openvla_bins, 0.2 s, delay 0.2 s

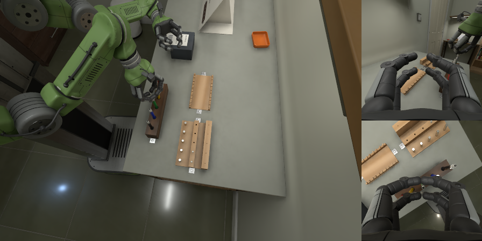R -102 -93 633, 30 55 78, -66 71 -25, 0, tips 18 -8 130, 18 5 130, -18 9 131, -18 -9 132. L -27 -317 694, 44 82 -35, -90 43 -13, 18, tips 18 17 147, 18 -17 147, -18 -17 147, -18 17 146. Base. Camera 716, -5 -37 -93

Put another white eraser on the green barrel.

128 128 129 128 128 128 0 128 128 128 128 128 128 128 128 128 128 128 128 128 128 128 128 128 128 35 128 128 128 128 128 128 128 128 128 128 128 128 128 128 128
